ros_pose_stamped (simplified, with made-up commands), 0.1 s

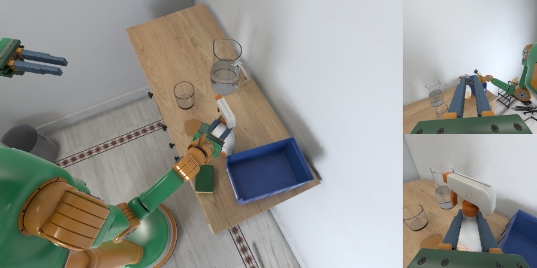R 458 -319 984, 89 -20 -40, -22 -98 0, 31. L 332 57 1241, 20 -98 -7, -98 -20 7, 17. Camera 117 -381 1673, 36 16 -92, 36 -93 -2
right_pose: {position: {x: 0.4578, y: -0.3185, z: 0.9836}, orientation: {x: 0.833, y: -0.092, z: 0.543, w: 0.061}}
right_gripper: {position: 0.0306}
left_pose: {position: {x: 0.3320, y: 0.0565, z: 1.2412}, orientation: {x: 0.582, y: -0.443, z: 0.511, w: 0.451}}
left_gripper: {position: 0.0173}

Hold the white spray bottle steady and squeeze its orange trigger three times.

right_pose: {position: {x: 0.4582, y: -0.3179, z: 0.9834}, orientation: {x: 0.833, y: -0.092, z: 0.542, w: 0.062}}
right_gripper: {position: 0.0000}
left_pose: {position: {x: 0.3322, y: 0.0569, z: 1.2411}, orientation: {x: 0.582, y: -0.443, z: 0.511, w: 0.451}}
left_gripper: {position: 0.0005}
